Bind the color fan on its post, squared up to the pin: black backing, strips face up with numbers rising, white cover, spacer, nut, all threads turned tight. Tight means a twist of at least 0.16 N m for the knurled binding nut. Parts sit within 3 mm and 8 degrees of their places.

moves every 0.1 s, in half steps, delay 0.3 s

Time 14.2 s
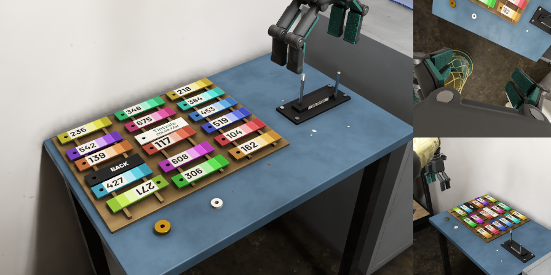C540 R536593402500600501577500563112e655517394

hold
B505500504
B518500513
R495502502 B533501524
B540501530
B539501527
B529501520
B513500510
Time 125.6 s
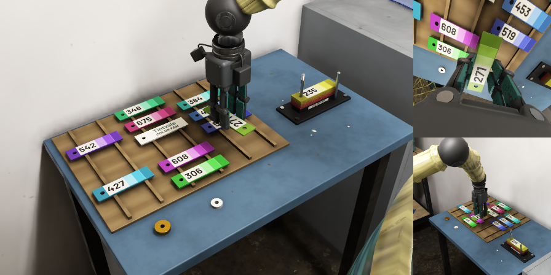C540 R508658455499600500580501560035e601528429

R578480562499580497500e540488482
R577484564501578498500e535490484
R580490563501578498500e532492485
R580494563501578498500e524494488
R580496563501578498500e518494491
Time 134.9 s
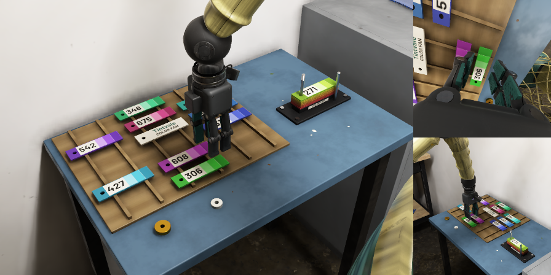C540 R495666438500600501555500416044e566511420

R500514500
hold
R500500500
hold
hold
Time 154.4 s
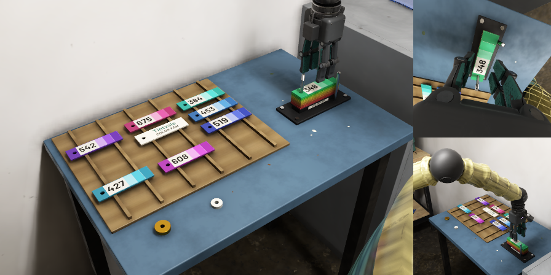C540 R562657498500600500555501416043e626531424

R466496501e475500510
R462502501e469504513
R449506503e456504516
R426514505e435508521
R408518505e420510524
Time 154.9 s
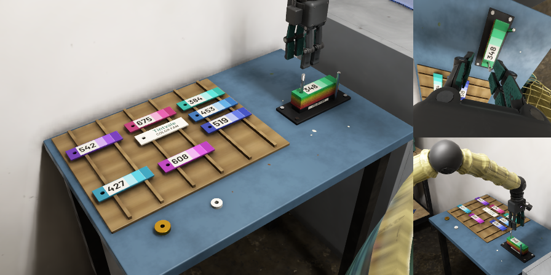C540 R551650498500600500555500416043e620526424

R400520503e413514525
R400522503e412518522
R402524504e413522521
R402526506e412524518
R402526506e414528514
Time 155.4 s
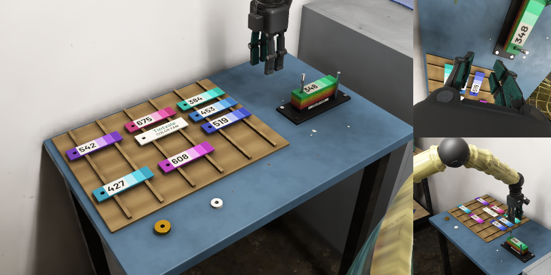C540 R529655500500600500555500416043e601528429

R402526504e415532513
R406532504502498501500e416538511
R415538504e421542509
R440544503
R468542501
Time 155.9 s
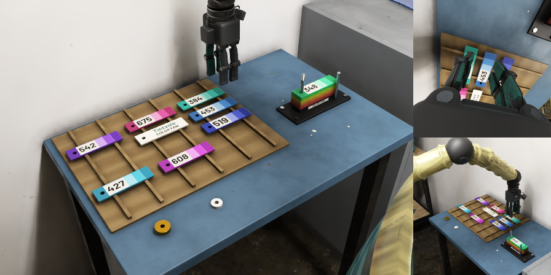C540 R501663501501600500555499416043e576536434

R488528501
R500514500
hold
R500500500500500500500
hold
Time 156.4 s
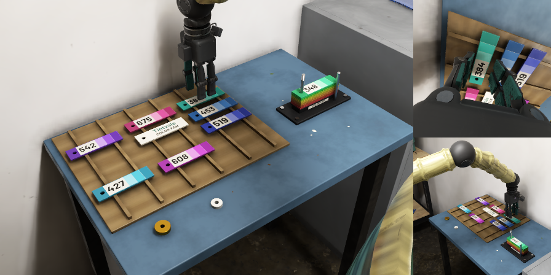C540 R490673502500600500555500417044e562545435

hold
hold
R500508500
R500518500
R498522499
R497518501
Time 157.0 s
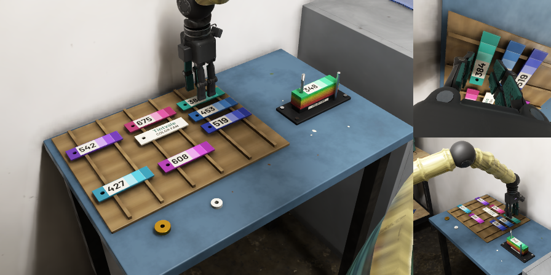C540 R490673502500600500555500417043e562546435

R498512499
R499508497
hold
R500500500
hold
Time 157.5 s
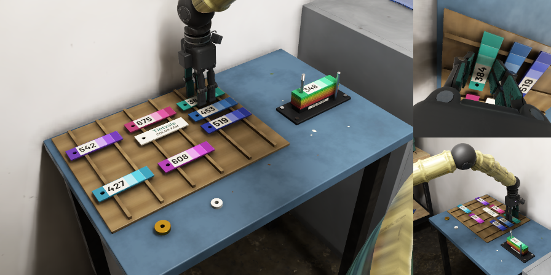C540 R490678503500600500555500417044e560549436

hold
R501498498500502500485
hold
hold
hold
R498496499
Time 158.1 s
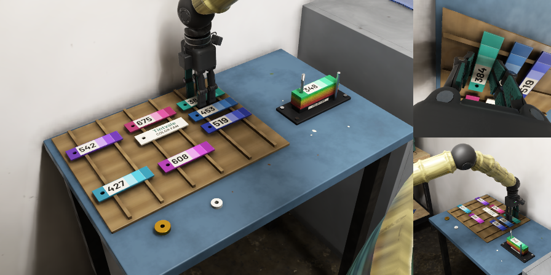C540 R490679503500600500555500416043e560549436

R501482498500500500492e511494501
R505464498e521480498
R521450498
R540444496
R564446494500498500500
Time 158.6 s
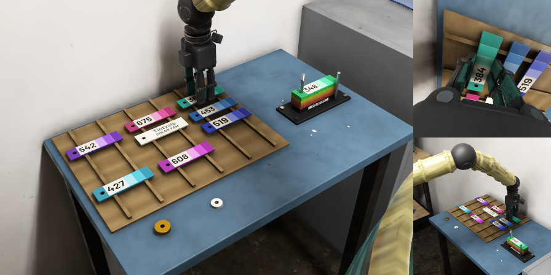C540 R490677503500600500555500416035e561548436

R582450493e582458493
R591452493
R593454494
R593454494
R593456494499498497500e588474482
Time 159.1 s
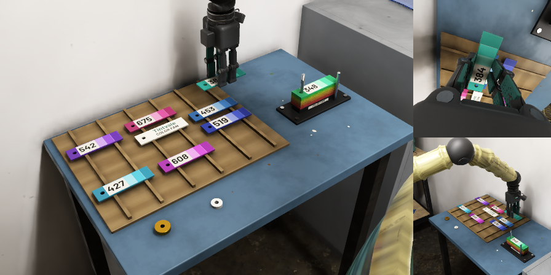C540 R506663502499600501555501417035e576537434

R598464494
R602476494
R602488494498500499500e587496479
R600496493e587504479
R598500494e581506478
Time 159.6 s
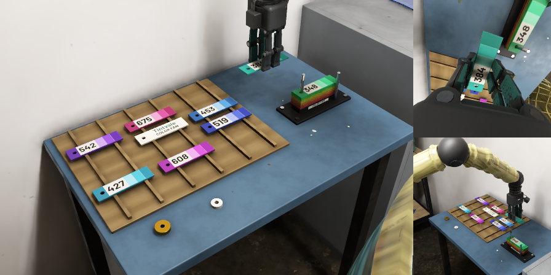C540 R533652500500600501556501417035e601528429

R589502494501498498500e569506479
R566508493
R545512496
R521512499
R504508497
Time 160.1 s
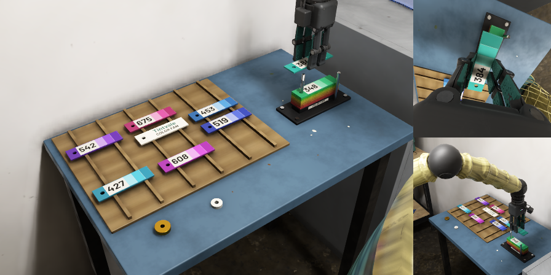C540 R559652498500600500557500418035e625528423

R497502496
R497500496
hold
hold
R498498499
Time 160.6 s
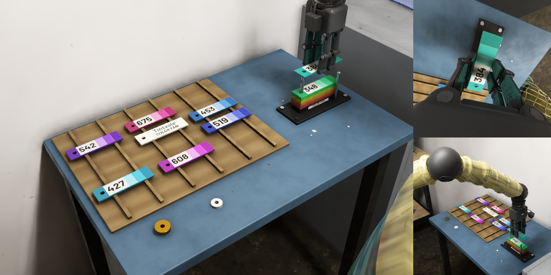C540 R563654498500600500557500418035e628529422

hold
hold
R502506501
R502512501
R500518500
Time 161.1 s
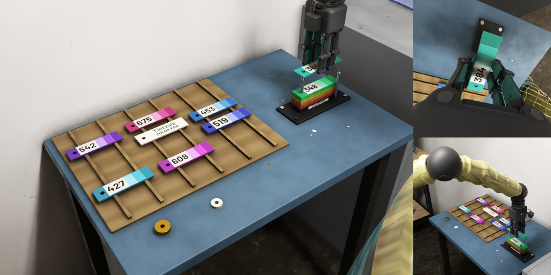C540 R563654498500600500557500418035e628529422

R499524497e498516508
R497534496500502500500e497522510
R499542497
R499538497500502500500
R499530497500504500500
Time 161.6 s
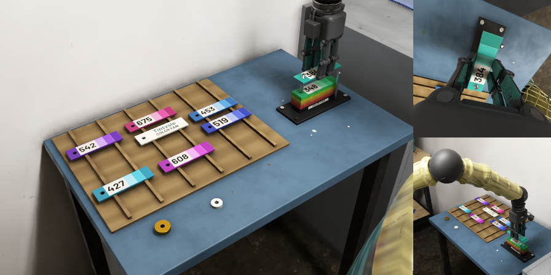C540 R563660498500600500557500418035e627531423

R501518498
R501508498
hold
hold
hold
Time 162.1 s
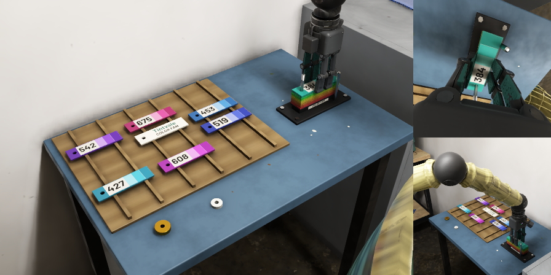C540 R563668498500600500555500416035e624536426

R498500499
R498500499500500500510
R499498497500500500508
hold
hold
R500496500
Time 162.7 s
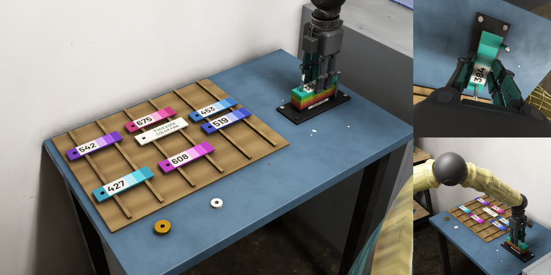C540 R563668498500600500555500416042e624536426

hold
R498482499
R499460497e515484488
R494438495e518474482
R483424489e511462479
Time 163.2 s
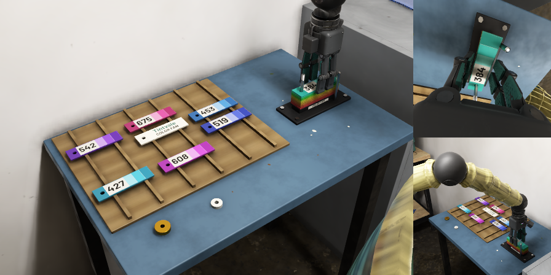C540 R563668498500600500555499416043e624536426

R463430476e495458484
R440460460e474464493
R421486448e453472503
R410504443e444480509
R407510441e438482511
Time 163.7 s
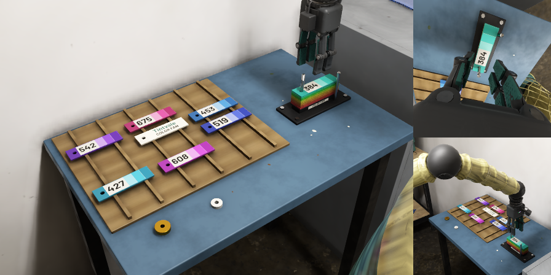C540 R558652495500600500555500416043e626527422

R408512439e434484511
R408512442e432488510
R409514445e428488508
R411514446499498502500e425488506
R410512443e424490504
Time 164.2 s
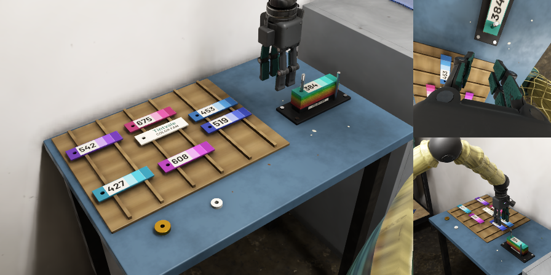C540 R533653479501600500555500416043e609520423

R408510439e420492502
R408510439e417492500
R408512442500500500500e416494497
R409512445e415498495
R407512444e416500493
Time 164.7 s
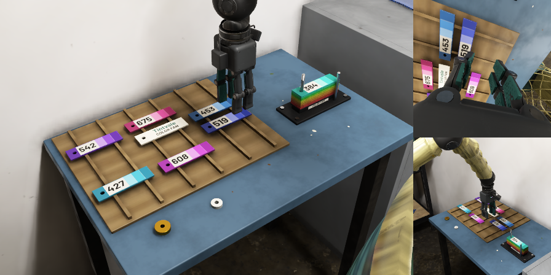C540 R507657463501600500555500417043e587516425

R408510442e415502490
R408512442e417502487
R408512442e416506484
R410512443500498500500e417508482
R410512443e418510480
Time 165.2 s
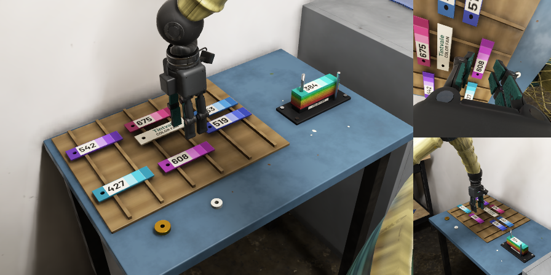C540 R482661447501600500555500417044e562515423

R409514445e419514479
R412522444e419520479
R429532455e430524482
R456540473e450528492
R480536490
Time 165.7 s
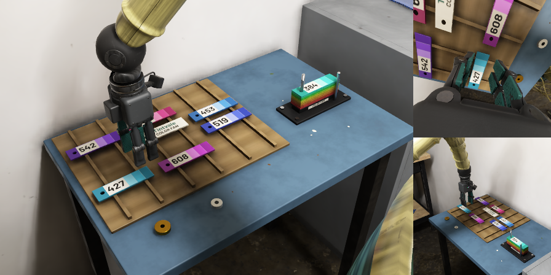C540 R456665431501600500556499417043e538518417

R495522497
R501510498
hold
R500500500
hold
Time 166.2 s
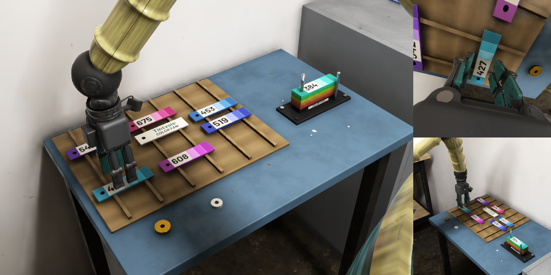C540 R448673426501600500556499417043e525524415

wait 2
R504508500
R507518499
R506522501
R504520500
R501514498
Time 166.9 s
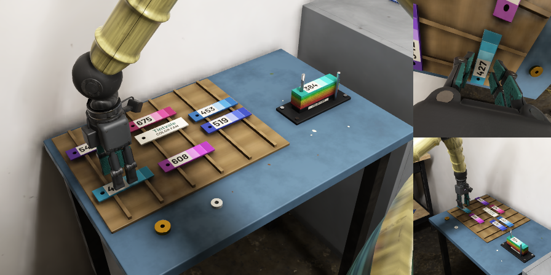C540 R448674426501600500556500417043e525525415

R499508497
R500504500
R500502500
hold
hold
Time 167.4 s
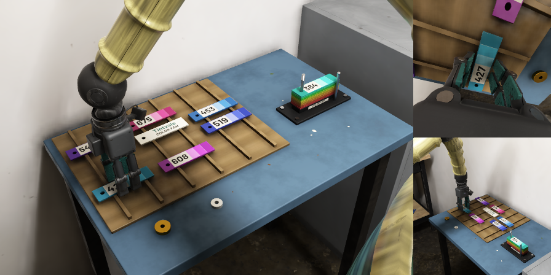C540 R449679426501600500556500417043e523527415

R498498499500500500485
hold
hold
hold
R500496500
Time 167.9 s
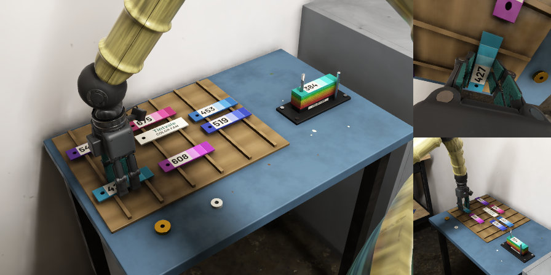C540 R449679426501600500556500417036e523527415

R502482501500500500492e514490503
R505466503e524480501
R521458511e537472503
R538458522500500500500e549470509
R558466536e563474517
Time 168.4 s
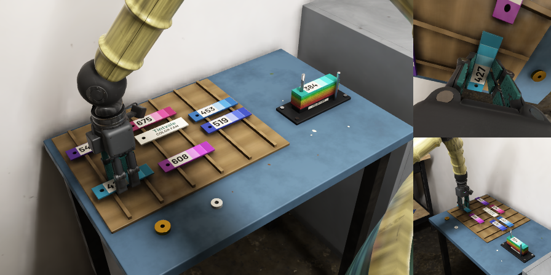C540 R449676426500600500556500417035e524527415

R575476547e573480519
R584482552e583484522
R585478553e584486520
R587478554e586486517
R586478555e587490515
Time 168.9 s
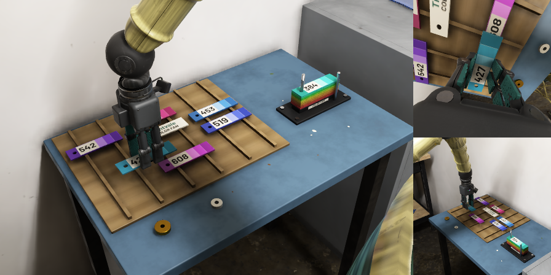C540 R464667436500600500556500417035e539519418

R587478554e586492512
R585478553e587492511
R586478555e586496508
R586478555e586498503
R585478553e585500501
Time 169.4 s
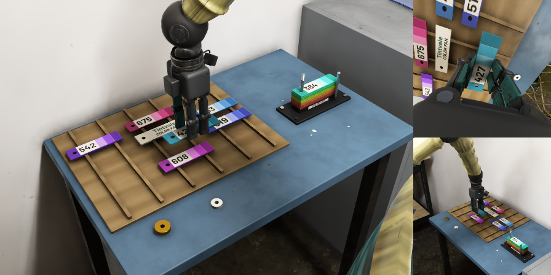C540 R488661451500600500556500417035e564516423

R585478553e583502500
R584478554500500500500
R586478555
R586480555e578508493
R585482553e575514494
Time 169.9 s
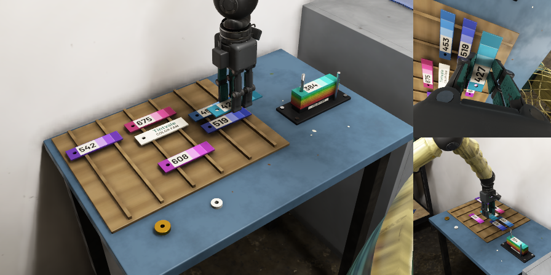C540 R513656466500600500556500417035e589516425

R586486555e571518493
R588492556501498498500e564520493
R586496555e560522493
R584498554e556524495
R584500552e550524494
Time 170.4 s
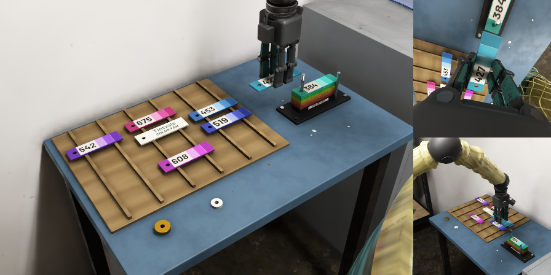C540 R537651482500600499556500417035e611520423

R575502547e543524495
R556510535
R535512524
R517512511
R503506499
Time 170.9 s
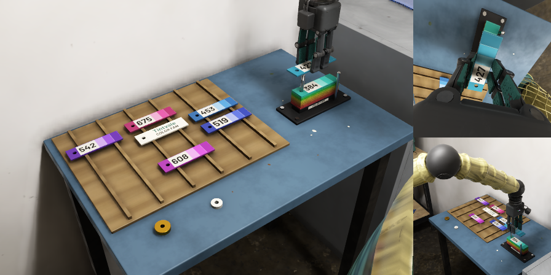C540 R560652496500600499557500418035e627528422

R497502496
hold
hold
hold
hold
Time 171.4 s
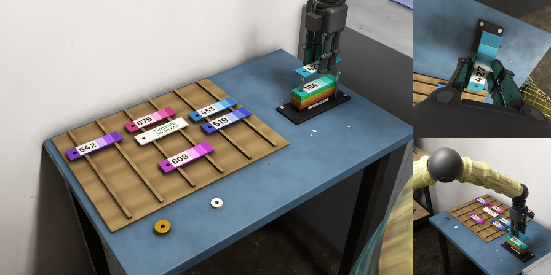C540 R564655499500600500557499418035e628529422

R497498496
hold
R499500497
hold
hold
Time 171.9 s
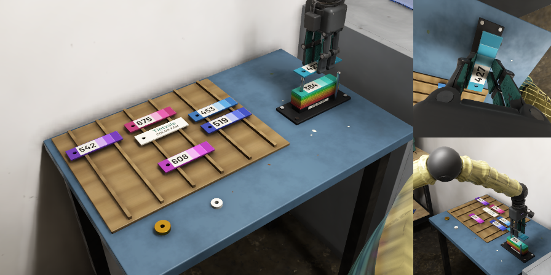C540 R563654498501600500557500418035e628529422

R502504501
R500504500
R499506497
R499510497
R499516497
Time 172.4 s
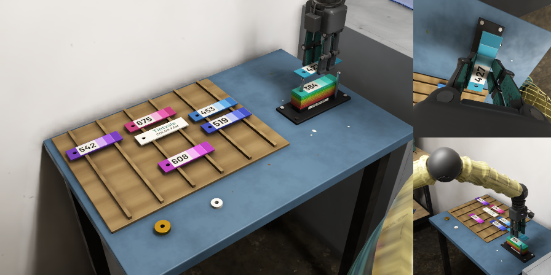C540 R563655498500600500557499418035e628530422

R497522496e501518507
R499530497502502501500
R499536497
R499536497500502500500
R498526499500504500500
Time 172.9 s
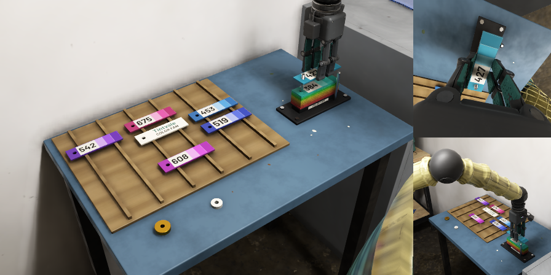C540 R563660498501600500557500418035e627532423

R498514499
R499506497
hold
hold
R499500497499500502510
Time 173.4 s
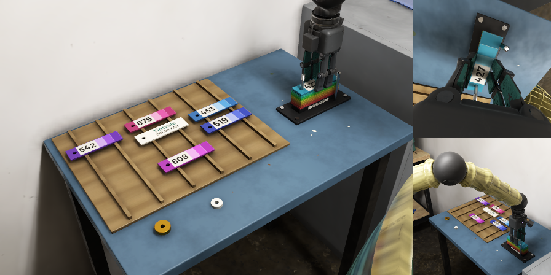C540 R563667498500600500555500416035e625535426

R499498497499500502508
hold
hold
hold
R498496499
